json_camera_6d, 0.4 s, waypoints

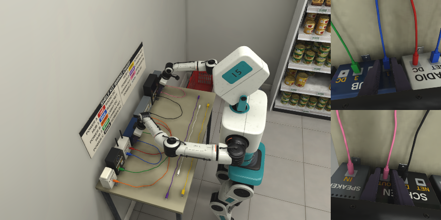R -45 -149 2066, -29 58 76, -31 70 -65, 27. L -195 194 1748, -28 58 76, -31 70 -65, 27. Base. Camera 1431, -6 -69 -72
{"right": {"position": [-0.045, -0.149, 2.066], "rotation": [0.907, 0.420, 0.022, -0.307, 0.697, -0.648], "gripper": 0.027}, "left": {"position": [-0.195, 0.194, 1.748], "rotation": [0.910, 0.414, 0.016, -0.307, 0.699, -0.646], "gripper": 0.027}, "base": [0.000, 0.000, 0.000]}

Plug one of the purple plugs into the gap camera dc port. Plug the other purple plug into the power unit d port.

{"right": {"position": [-0.029, -0.173, 2.034], "rotation": [0.881, 0.472, -0.026, -0.383, 0.680, -0.625], "gripper": 0.027}, "left": {"position": [-0.182, 0.176, 1.706], "rotation": [0.930, 0.362, 0.064, -0.231, 0.710, -0.665], "gripper": 0.027}, "base": [0.000, 0.000, 0.000]}
